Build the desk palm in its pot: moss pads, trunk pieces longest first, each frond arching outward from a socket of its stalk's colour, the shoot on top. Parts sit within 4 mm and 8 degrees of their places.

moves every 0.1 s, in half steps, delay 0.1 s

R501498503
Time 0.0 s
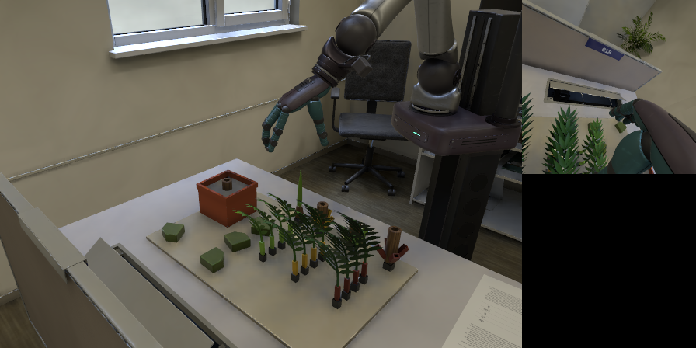C527 R517585443500600500402500479096t515488623i521606624m504606625r487607622l472604602e595500515

B503499500
B513496500
B526492500
B538488500
B548484499
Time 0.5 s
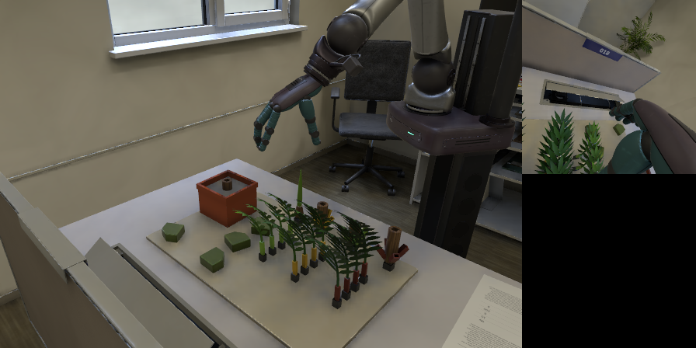C527 R508585444500600500402500479096t515488623i521606624m504606625r487607622l472604602e586500516

B556482499
B560480500
B562480500
B560481499
B556482499
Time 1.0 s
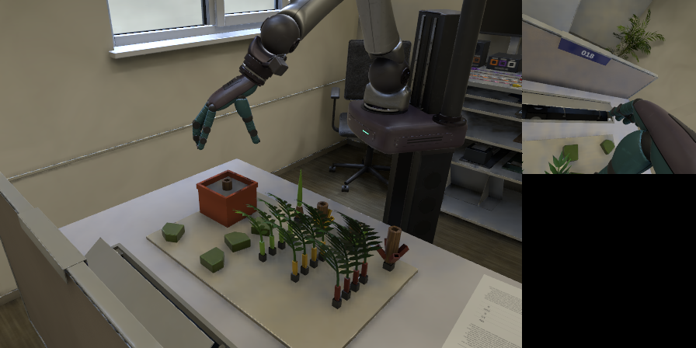C527 R474585447500600500402500479096t515488623i521606624m504606625r487607622l472604602e553500520

B550484500
B541487500
B530491500
B517494500
hold
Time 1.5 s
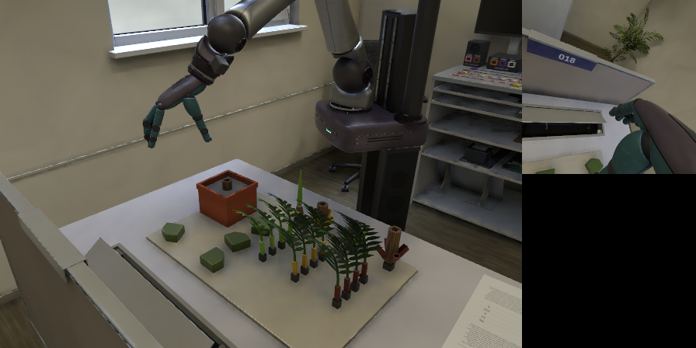C527 R454585449500600500402500479096t515488623i521606624m504606625r487607622l472604602e534500522

hold
hold
hold
hold
hold
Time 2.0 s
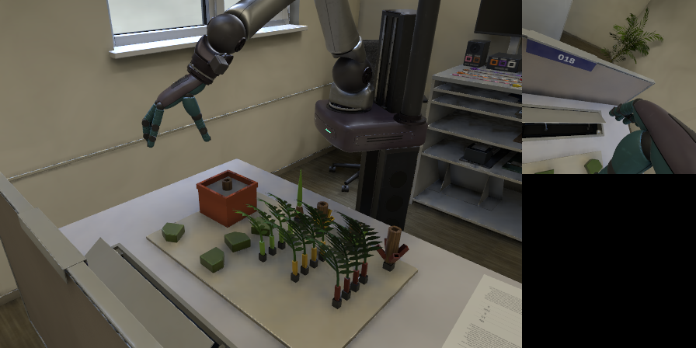C527 R454585449500600500402500479096t515488623i521606624m504606625r487607622l472604602e533500522

hold
hold
hold
Ri501500500r500495501
Rm501500500r500472499l501485506
Ri502500500m502500500r501440477l505454502
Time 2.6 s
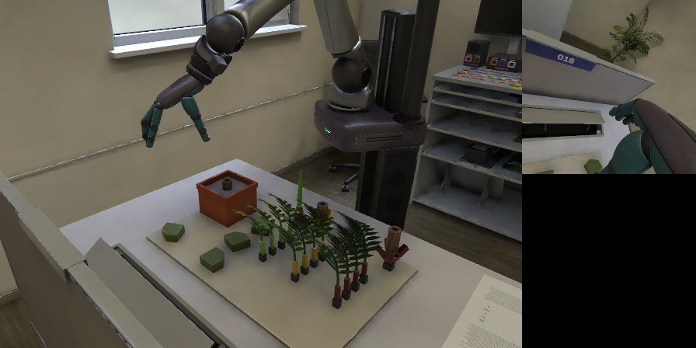C527 R453585449500600500402500479096t515488623i522605624m504606625r487598623l472602604e532500522

Rr502441452l507437478
Rr505465447l506452454
Rr503491467l504480458
Rr500499491l501498479
Rr500500498l500501493
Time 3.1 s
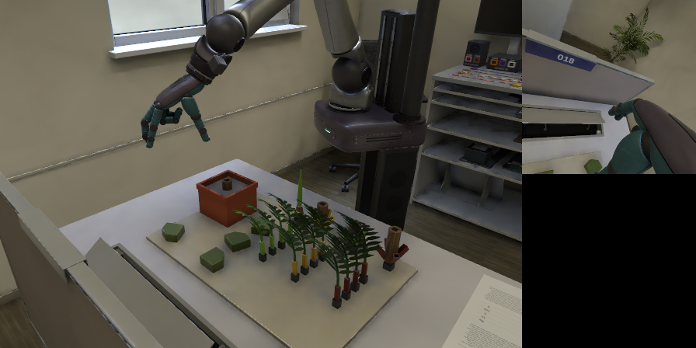C527 R453585449500600500402500479096t515488623i523606624m506606625r491540568l478538563e532500522

R500504506500502500500t500509501i501488501m500491500r499501498l501501496
R496520513503504499500t500512501i501485501m500488500
R488542524503508497500t500513501i500487500m500488500
R480570538506514496500t500512500i500496500m500488500
R473594550508520496500t500506500i500495500m500495500
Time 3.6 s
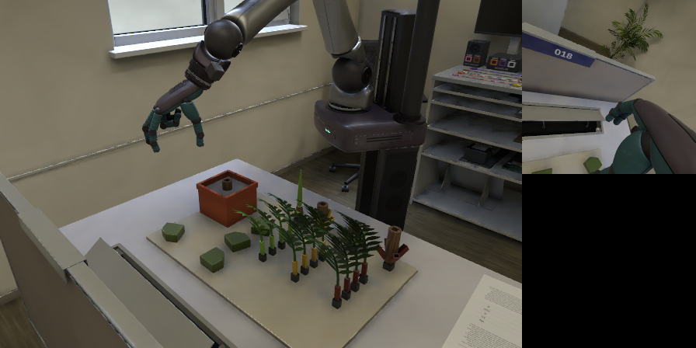C527 R452591452502600502401502483074t515502624i524590625m506592625r490540567l479539559e530501520

R472618562507526498500t500505500m500495500
R471632571506528502500t500503500i500498500m500499500r500500499
R472638575503530503500t500510500i500496500m500495499r500500498l500500499
R471640577501528504500t500502500i500498500m500499500r500500499l500499500
R471640577499528504500t500499500i500499500m501499500
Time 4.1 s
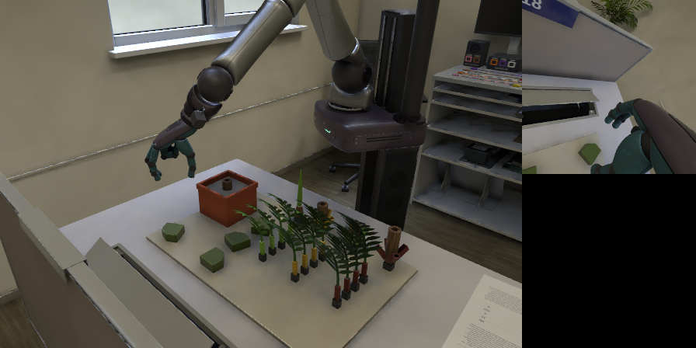C527 R446616465503600505400503501060t515511624i524586625m506586625r490540565l479539559e526508512

R469640576497526503500r500500501l500500501
R471638572495524503500e460580447
R472630567493522502500i500501500
R475614557495518503500
R480590544494514504500
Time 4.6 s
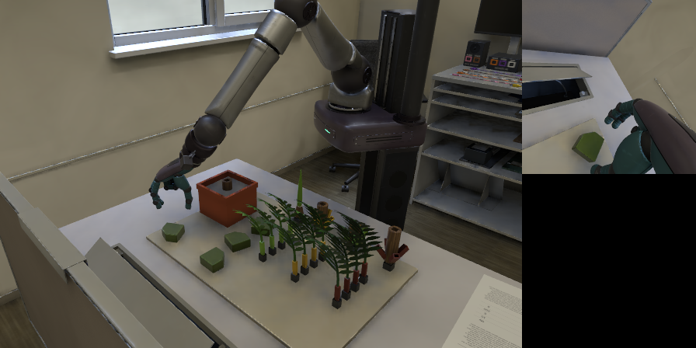C527 R439648481502600502402502521064t515508624i524586625m507587625r490540566l478539560e517527499

R485562529496508505500
R490538518
R497518510499502502500
hold
R501500503
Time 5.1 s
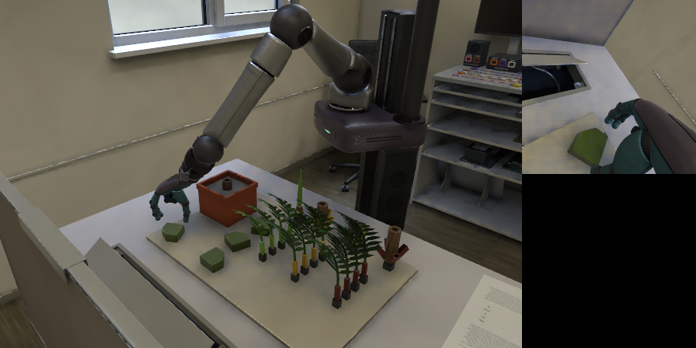C527 R436656484500600500403500524064t515508624i524586625m507587625r490540566l478539560e516534494

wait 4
R503496503
hold
hold
hold
R498510499
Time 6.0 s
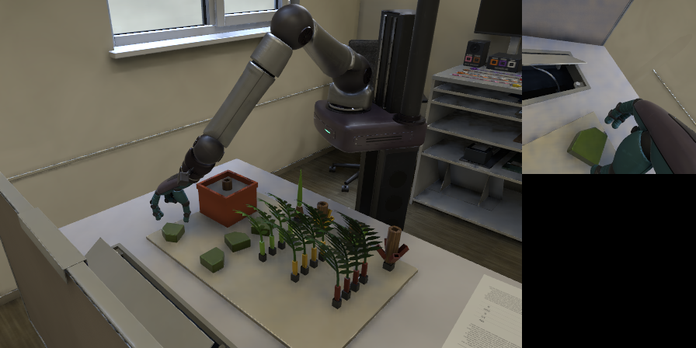C527 R436656484500600500403500524064t515508624i524586625m507587625r490540566l478539560e516534494

R497522497
R497532497
R498534499
R499532502
R501528503
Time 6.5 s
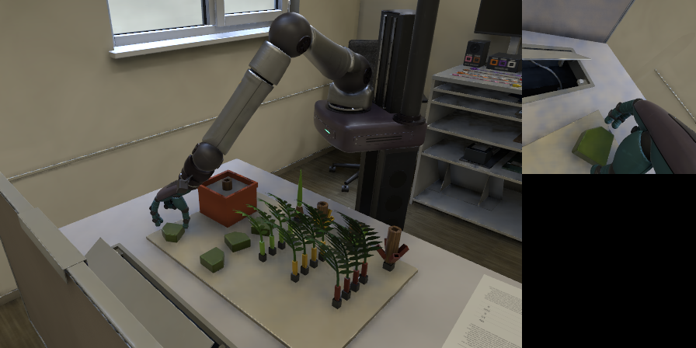C527 R436662484500600500403500524064t515508624i524586625m507587625r490540566l478539560e515540491

hold
R502508501
hold
Rt500505500i500495500m500495500
hold
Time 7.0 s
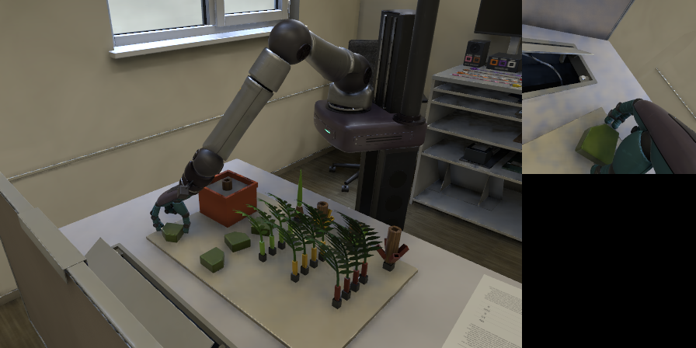C527 R436665484500600500403500524064t515508624i524586625m507587625r490540566l478539560e515542490

Rt500505500i500495500m500495500
Rt500504500i500495500m500495500
Rt500504500i500495500m500495500
Rt500499500i500499500m500495500
Rt500504500i500499500m500499500
Rt500509499i499498499m499498499r500500498l501500498
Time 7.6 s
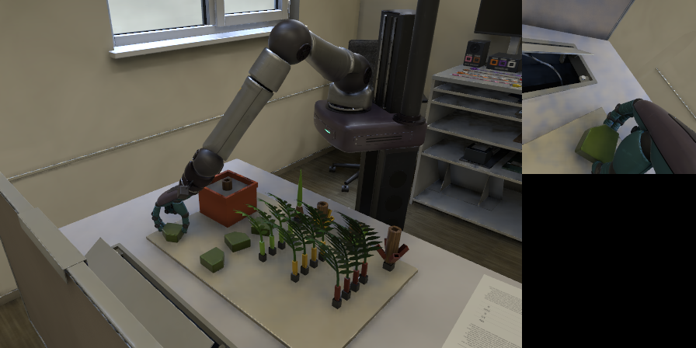C527 R436665484500600500403500524053t515512625i524579626m507579626r490540566l478539560e515542490

Rt501514499i499495500m499497499r500500497l501500497
Rt501512499
Rt501512499i500493500m500494499r500500497l501500497
Ri500492499m500493499r500500497
Rl501500498
Rr500500497l500500498
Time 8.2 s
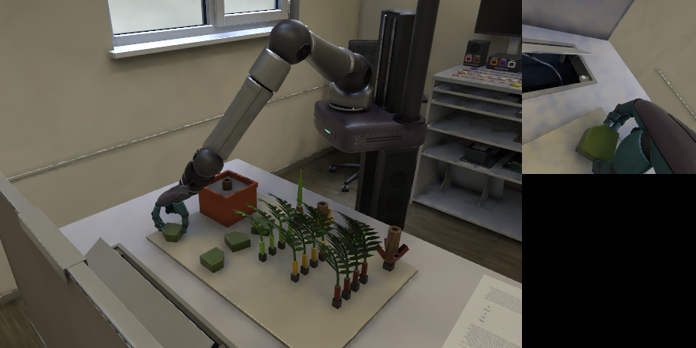C527 R436665484500600500403500524050t515514624i524579626m506579625r490540562l479539556e515542490

hold
R501488503i499494499r500501497l500500498
R503470503500502500500
R514444509499506502500m500495499r500501498l500501498
R532422519499512502500
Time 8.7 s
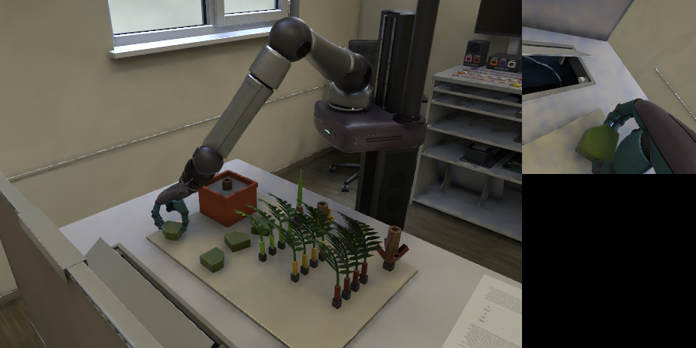C527 R436661484500600500403500525051t515514625i523579625m506579625r490541558l479540553e516539491

R557404533499518502500e552410521
R578392546499524502500t500512499r500501499l500501499e566396530
R593392557500528500500
R601400564500530500500
R607418572501532498500r499501499l500501499
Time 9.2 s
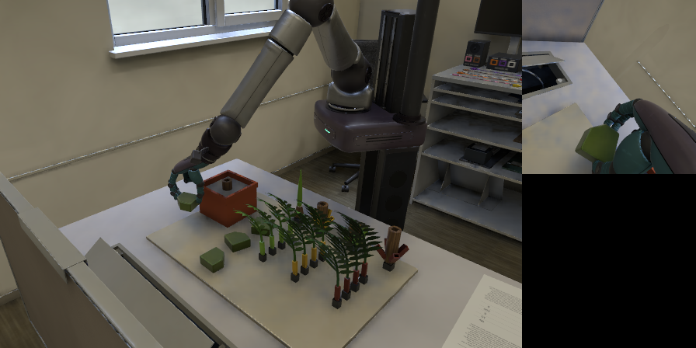C527 R451640493498600500409498541051t515513625i523579625m506579625r490542557l478541551e530518497

R615438579503532497500
R620458585504532495500
R620474585502530494500
R607492578501528496500
R590508567501524498500
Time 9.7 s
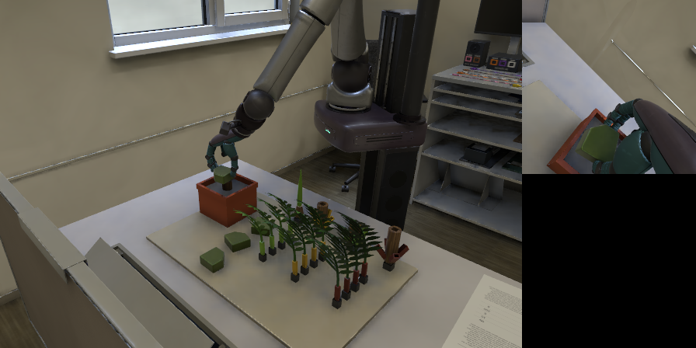C527 R473631508500600501419500559051t515513625i523579625m506579625r490542556l478542550e544506503

R564522548500520500500
R539528529499514502500e507514477
R520526517499510502500
hold
hold
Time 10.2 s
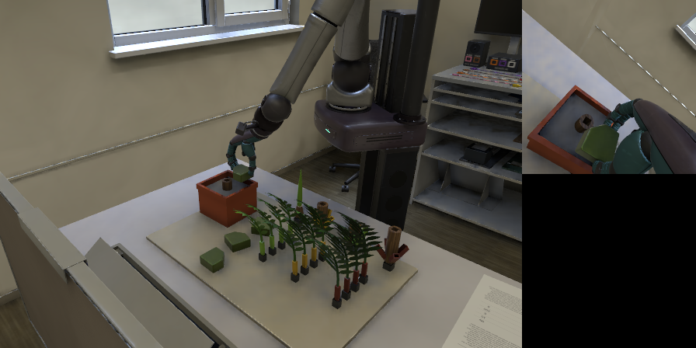C527 R484636516500600500427499568051t515513625i523579625m506579625r490542556l478542550e549507501

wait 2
R501500503
R501504503
R499506502498500499500
R499508502
R499508502
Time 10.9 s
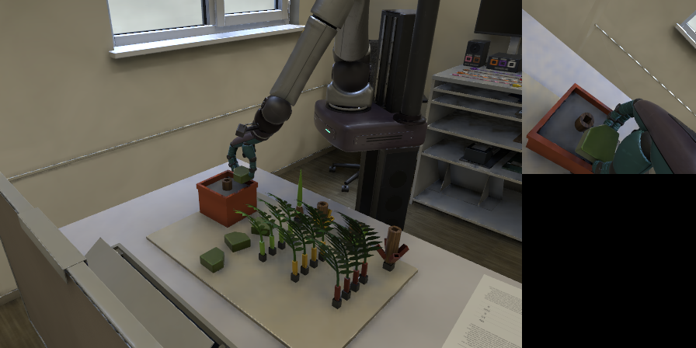C527 R484637516500600500427500569051t515513625i523579625m506579625r490542556l478542550e548507500

R499508502
R499508502
R499506502
R499506502
R499508502
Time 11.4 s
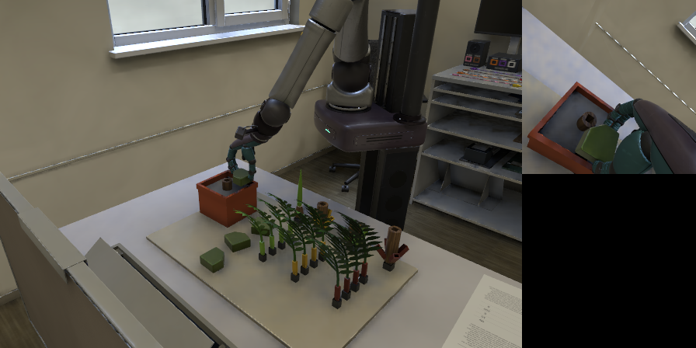C527 R484638516500600500427500568051t515513625i523579625m506579625r490542556l478542550e547509498

R499510502
R501512503
R501510503
R501510503
R501510503
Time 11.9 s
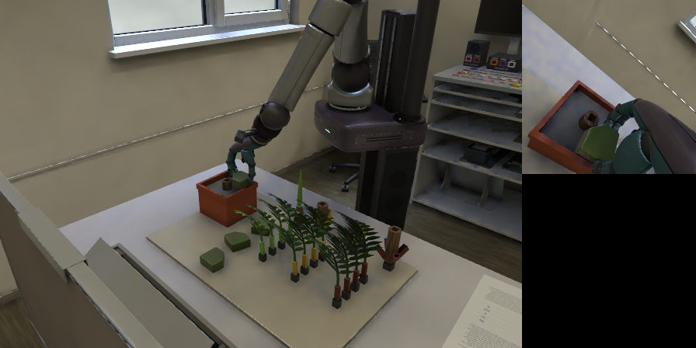C527 R484641516500600500427500569051t515513625i523579625m506579625r490542556l478542550e547511496

R501512503
R502510501
hold
hold
hold
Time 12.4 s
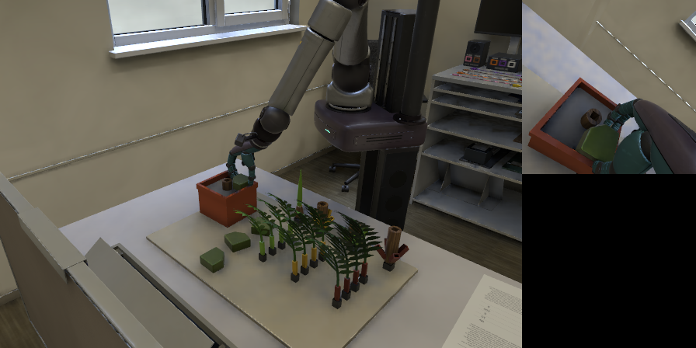C527 R484643516500600500427500569051t514513625i523579625m506579625r490542556l478542550e546513494

Rt500509499i500496500m500496499
Rt500503500i500499500m500499500
Rt500499500i500501500m500501500
Rt500497500i500503500m500503500
Rt500495500i500505500m500505500
Rt500495500i500505500m500505500r500500503l501498504
Rt501495500i500503500m500503500r500499504l500499503
Rt501498500r500498507l501498506
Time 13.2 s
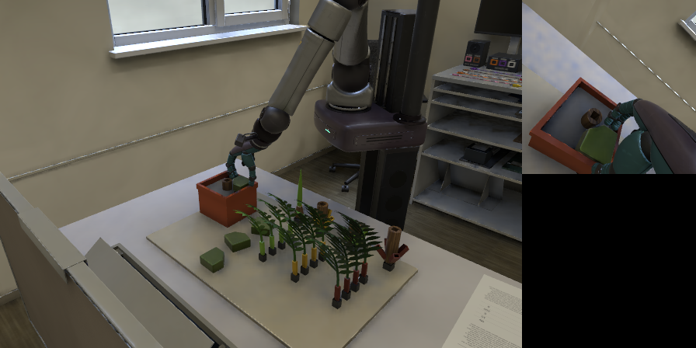C527 R484643516500600500427500569060t514509625i524584625m506584625r490542556l478541551e546513494

R501496503i500501500m500501500r500500504l500499502
R501484503499498502500r500500504l501498503
R500468500497496501500r500500502l501499503
R496460492494488500500r500500502
R492460480488478498500r500500502
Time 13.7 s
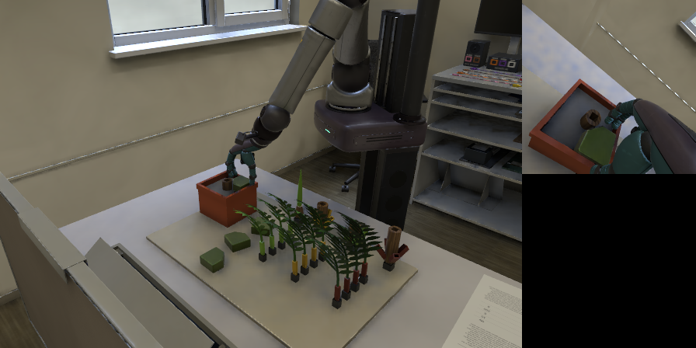C527 R483640515500600499426500567064t515507625i524586625m506586625r490541564l479538558e548510497

R484466465480462496500
R476474450475448494500r500499501l500501501
R473482441473436493500r500499501
R472490436475428494500
R473500435477422495500
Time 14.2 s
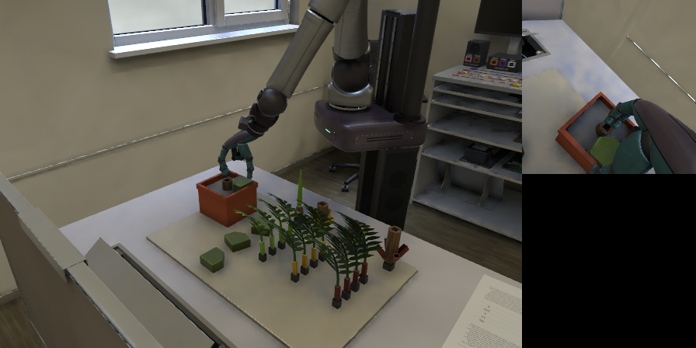C527 R480634507505599487411511544064t515507625i524586625m506586625r490540566l479539559e547504504

R476506436480420496500e470528476
R478514436485420500500e467540464
R482518438489418501500e462544463
R483520440491418503500e453546468
R485522443492418504500e449546475
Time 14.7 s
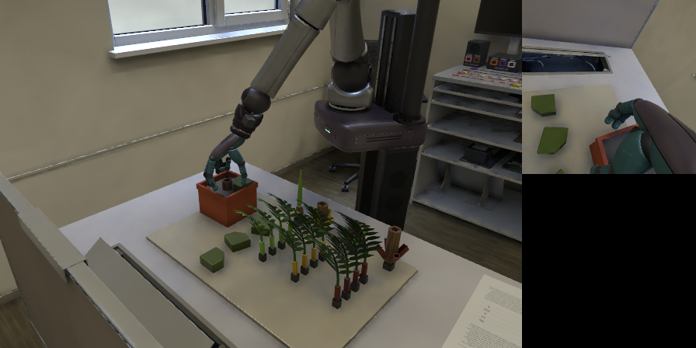C527 R475637491519596482403515480064t515507625i524586625m506586625r490540566l479539560e538511499

R487522443494418504500e450546480
R487522443496418505500e449546482
R488522446496420507500e450546484
R489522448496420507500e452548485
R489520448495420509500
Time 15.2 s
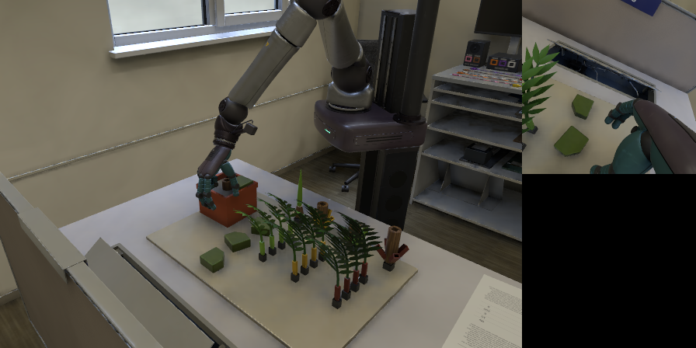C527 R472641479524597492431511428064t515507625i524586625m506586625r490540566l479539560e528521495

R491520449495418509500
R493520449494420511500
R492520451494420511500
R494522452494420511500
R494522452493420510500
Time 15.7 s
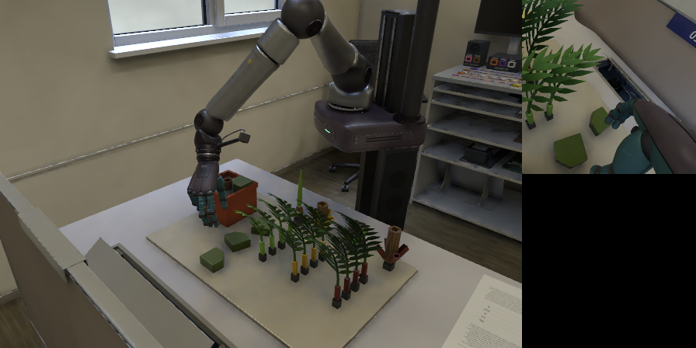C527 R470646469520598501478506403064t515507625i524586625m506586625r490540566l479539560e521529493

R494524452492420512500
R494524452489420513500
R495528450489422513500
R497528451489424513500
R498528455489434513500
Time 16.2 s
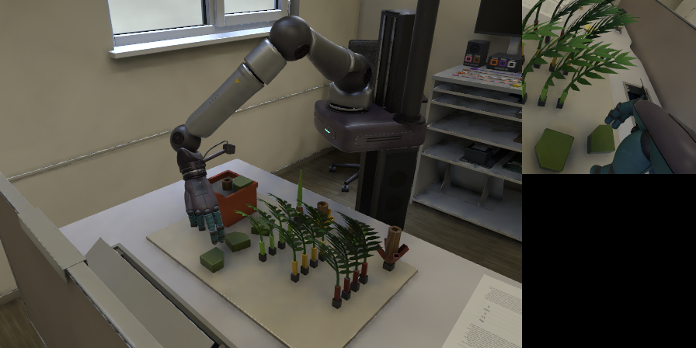C527 R468652458508600504541501409064t515507625i524586625m506586625r490540566l479539560e514544490

R499522464492446512500
R500516475493464508500
R501510484496478507500
R501504492497488503500
hold
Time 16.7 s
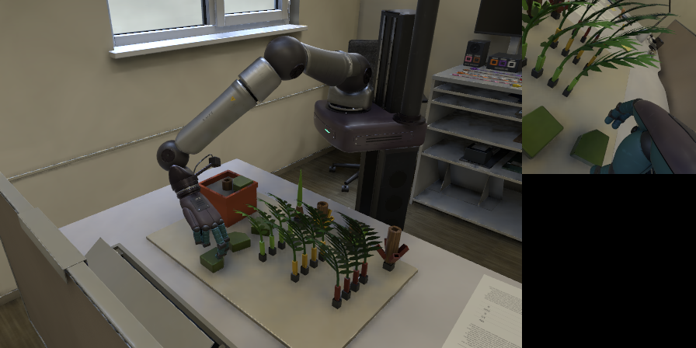C527 R467656451500600501568500426064t515507625i524586625m506586625r490540566l479539560e512551489

hold
hold
R501514504
R503530505
R503542505
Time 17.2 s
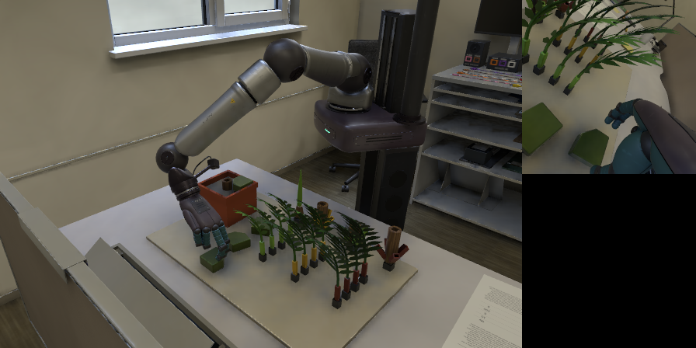C527 R467659451500600500569500428064t515507625i524586625m506586625r490540566l479539560e512553488

R501540504
R501528504
R501512503
hold
Rt500504500i500495500m500495500
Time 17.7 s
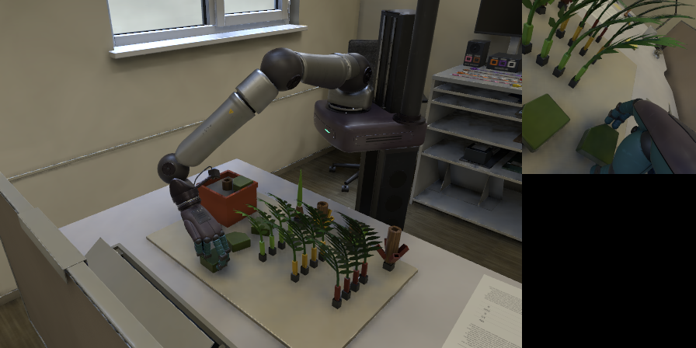C527 R467664451500600500569500428064t515507625i524586625m506586625r490540566l479539560e510557488

hold
Rt500504500i500495500m500495500
Rt500504500i500495500m500495500
Rt500504500i500495500m500495500
Rt500504500i500495500m500495500
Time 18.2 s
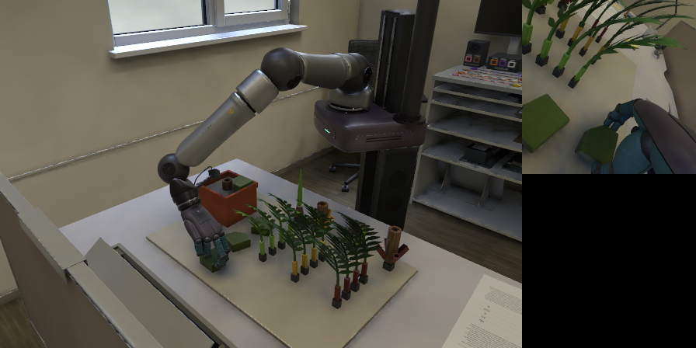C527 R467664451500600500569500428053t515511625i524579625m506579626r490540566l479539560e510557488

Rt500502500i500499500m500499500
Rt500507499i500498499m500498499r500500498l500500499
Rt500512499i500496500m500496499r500500497l501500497
hold
Rt501512499i499493500m500493499r500500497
Rt501512499r500500497l501500498
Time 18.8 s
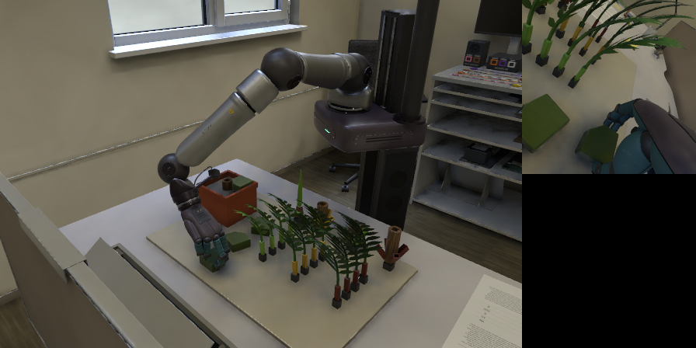C527 R467664451500600500569500428051t515513624i524579626m506579625r490540563l479539557e510557488

Ri499493499l500500498
Rr500500497l500500498
Rl500500498
Rr500501497l500501498
hold
R501490503499502502500r500501498l500501498
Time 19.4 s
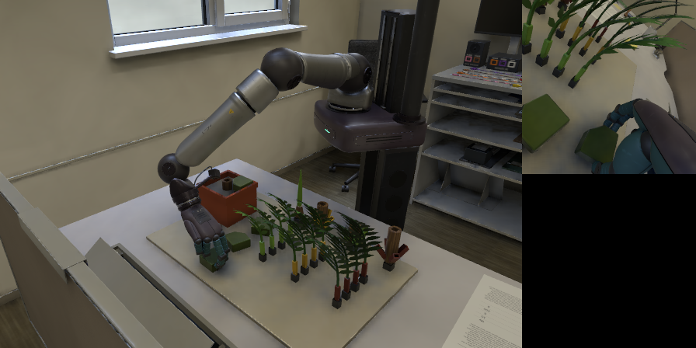C527 R467664451500600500569500428050t515512625i524578626m506578626r490541558l478540553e510557488

R501474504
R500454513500508500500
R499440529501518498500r500501499l500501499
R497428549501532498500
R496420572501546498500
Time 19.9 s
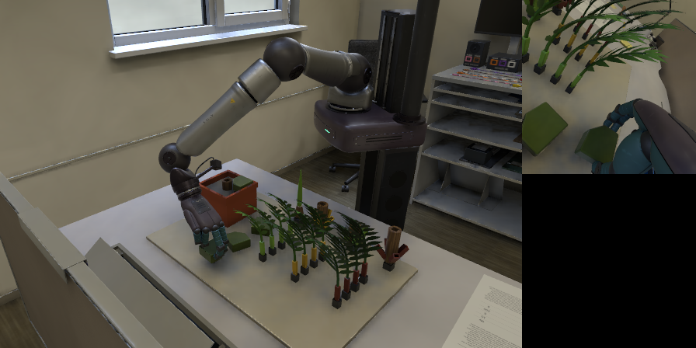C527 R467655454500600500562500422050t515512625i524578626m506578626r490542557l478541551e513548489

R495414595503558499500r499501499
R498412613503566499500
R500416624503572499500
R505424630500572500500e538404546
R507436635502572501500
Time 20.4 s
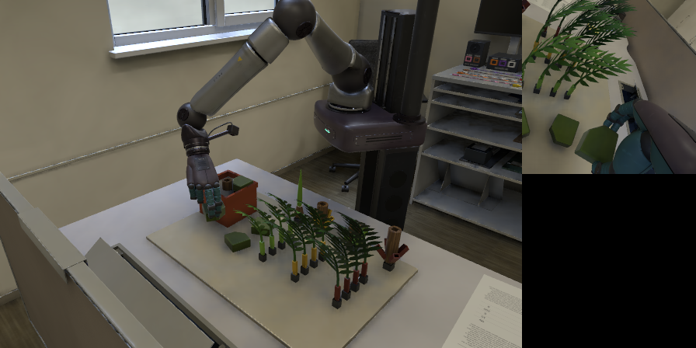C527 R466638477501600501520501402050t515512625i524578626m506578626r489542556l478542551e519525498

R512450640502572501500
R514464645504574501500
R518476648504574501500
R519488643504574501500
R521496633504570501500e511472533
